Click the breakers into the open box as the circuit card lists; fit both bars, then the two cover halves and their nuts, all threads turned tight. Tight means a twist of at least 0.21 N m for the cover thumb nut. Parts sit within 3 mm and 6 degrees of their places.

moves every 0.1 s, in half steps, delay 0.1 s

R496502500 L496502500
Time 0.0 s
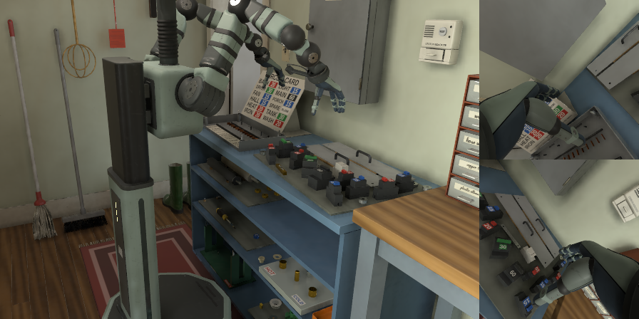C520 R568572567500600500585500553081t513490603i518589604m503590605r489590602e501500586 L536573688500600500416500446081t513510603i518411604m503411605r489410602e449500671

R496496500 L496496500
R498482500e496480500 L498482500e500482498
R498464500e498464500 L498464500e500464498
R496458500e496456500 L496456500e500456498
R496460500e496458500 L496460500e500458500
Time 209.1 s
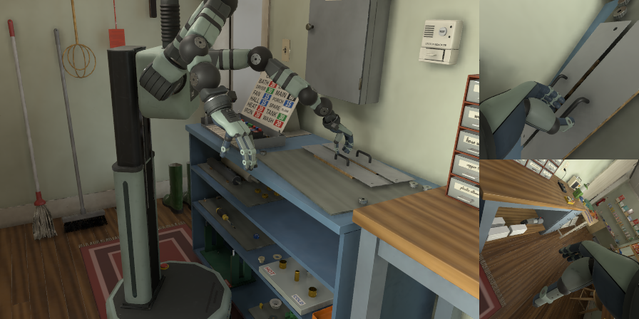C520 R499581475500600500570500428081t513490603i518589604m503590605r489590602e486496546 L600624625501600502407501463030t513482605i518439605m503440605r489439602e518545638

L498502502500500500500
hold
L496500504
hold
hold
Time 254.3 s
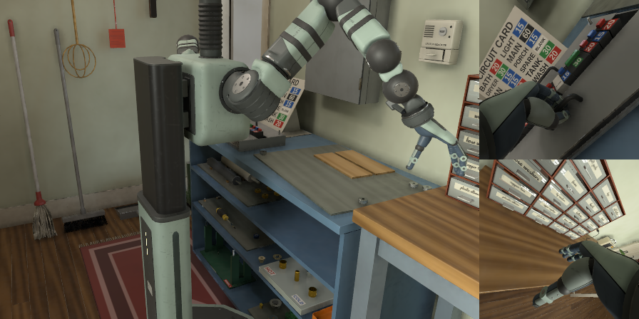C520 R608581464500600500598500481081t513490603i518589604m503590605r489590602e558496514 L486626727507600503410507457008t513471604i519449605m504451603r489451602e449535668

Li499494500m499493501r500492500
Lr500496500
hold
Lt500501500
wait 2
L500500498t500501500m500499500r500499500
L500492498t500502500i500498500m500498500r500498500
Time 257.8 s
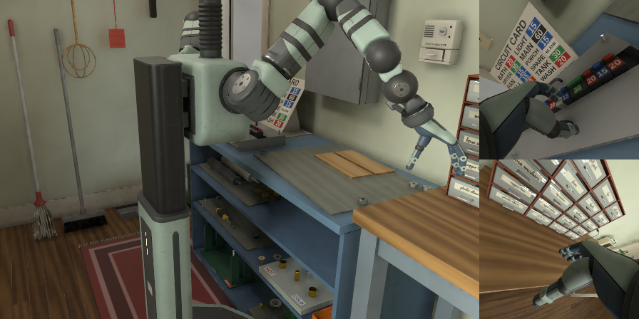C520 R608581464500600500598500481081t513490603i518589604m503590605r489590602e558496514 L495615711504600503431505427056t512493604i520424605m505424605r491466555e458513660

L552512394498438502500t500496500i500506500m500505500
L547512408498444502500t500498500i499500500m501500500e605476452
L545512412498444502500t501488499i499504500m500503499r500500499e616490443
L543512412498444500500t500499500i500502500m500502500r501500500e625500430
L545514412498442500500t501491499i500506499m500506499r500500499
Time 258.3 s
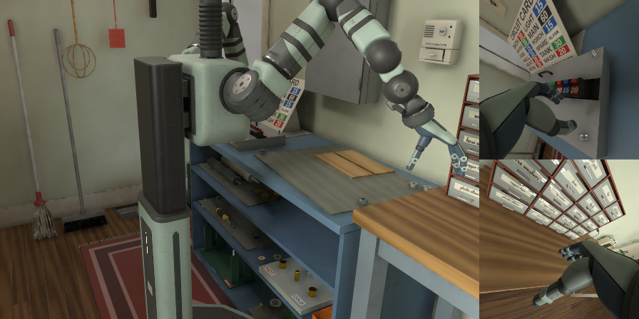C520 R608581464500600500598500481081t513490603i518589604m503590605r489590602e557496514 L511618682501600503487503401038t513484604i519434605m505433605r491466555e493506644

L547520408496438500500t500504500i501500500m500500501r500500501
L549526404498434500500i500499500
L542532417498442500500
L531538433498456500500
L517536463498472500500
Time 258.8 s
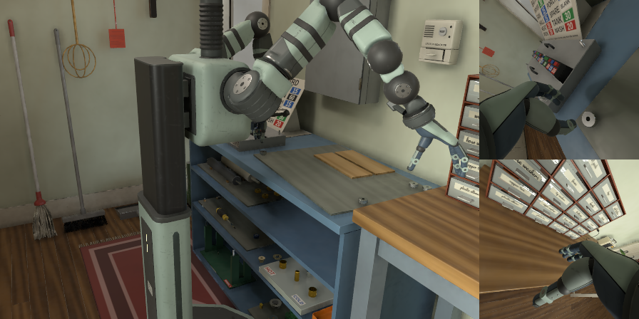C520 R608581463500600500598500481081t513490603i518589604m503590605r489590602e558496514 L523625658499600501538502408041t513487604i520434605m505433606r491466556e516516626

L507532483498486500500
L500520494
L500508498500500498500
hold
hold
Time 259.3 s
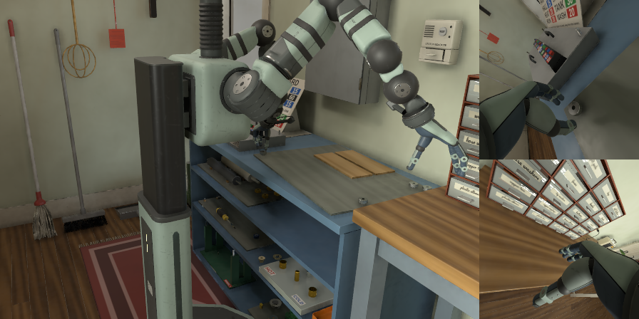C520 R608581463500600500598500481081t513490603i518589604m503590605r489590602e557496514 L525629656500600501544501410041t513487604i520434605m505433606r491466556e519520626

hold
hold
L496504502
L494504504
hold
hold
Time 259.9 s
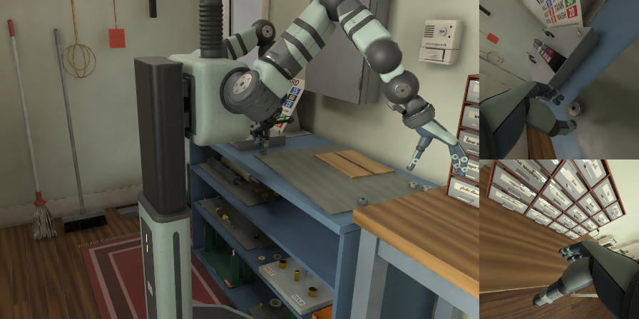C520 R608581463500600500598500481081t513490603i518589604m503590605r489590602e558496514 L524629656500600501544501410041t513487604i520434605m505433606r491466556e519520626

L498502502
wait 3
L501518508t500496500i500503500m500504499
L503532514t500495500i500505500m500505499
L503536512502498500500m500505500
L500530506t500496500i500504500m500504500
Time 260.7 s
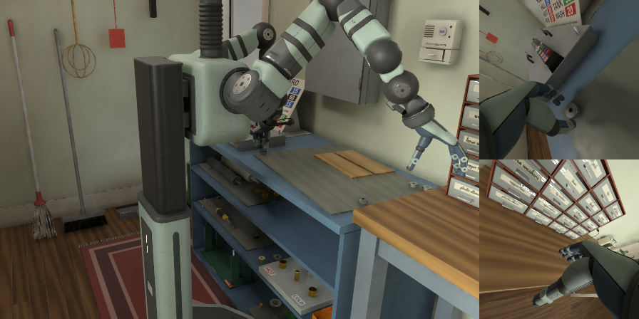C520 R608581463500600500598500481081t513490603i518589604m503590605r489590602e558496514 L525633658500600501544501410035t513484604i520437605m505437605r491466556e520525627

L498518502500500500500t500496500i500504500m500504500
Li500504500m500505500
Lt500497500i500504500m500505500
R496500500 Lt500497500i500504500m500504500
L498502502t500496500i500504500m500505500
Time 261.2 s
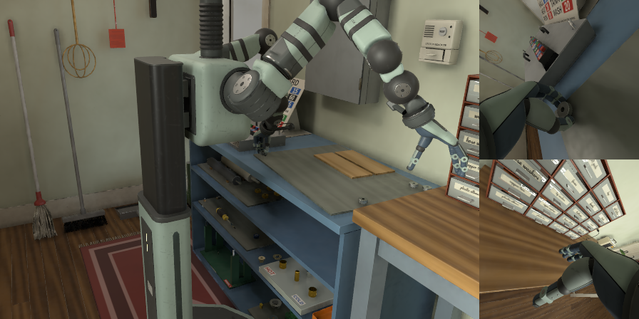C520 R608581463500600500598500481081t513490603i518589604m503590605r489590602e558496514 L525636659499600501545501411026t513480604i520442605m505443605r491466556e521527627

Lt500501500i500504500m500499500
Lt500494499i500502500m500503499r500500499
Lt501486496i499505498m500506497r500500497
Lt502482495i499506498m500508497
Lt501487497i499505498m500506498
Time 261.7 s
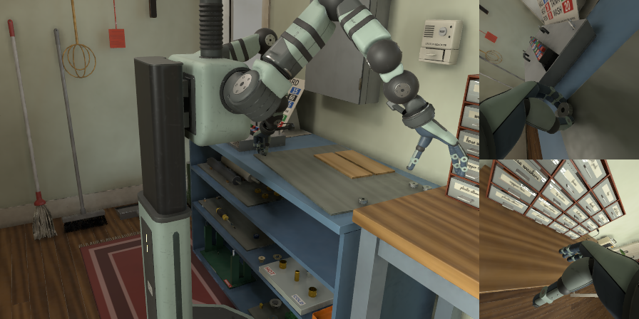C520 R608581463500600500598500481081t513490603i518589604m503590605r489590602e557496514 L525636659500600501545501410022t513479604i520444605m505444605r491466555e521527627

L498502500t501486497i499507498m499507498r500500498
Lr500500498
Lt501486496r500500498
Lt501485496i499508498m500508497r500500498
L494494502500498500500r500500498
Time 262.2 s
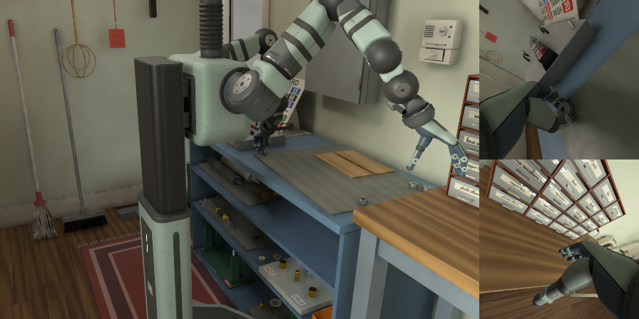C520 R608581463500600500598500481081t513490603i518589604m503590605r489590602e557496514 L525636659500600501545501410021t513478604i520444605m505445605r491466551e521527627

L489478509500494500500t501484495r500500498
L475460520500482500500r500499498
L459446535500468500500r500499498
L444440549500456500500t502483495i499509498m500509497
L434440557500448498500r500499499
